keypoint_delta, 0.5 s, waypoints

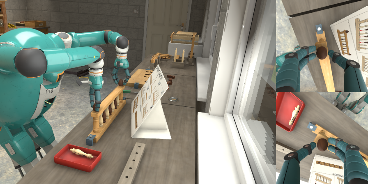R -165 434 969, 0 100 0, -36 0 93, 31, tips 0 -25 145, 12 24 147, -12 24 146. L -77 435 1340, 0 100 1, 89 0 -46, 32, tips 0 25 146, 12 -24 147, -12 -24 147. Base. Camera 594, 2 35 94, 100 -6 0

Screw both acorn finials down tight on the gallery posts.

R501500501538499547463499453t500500500i500500500m500500500 L501500501492500557505500442t500500500i500501500m500500500 B500500500
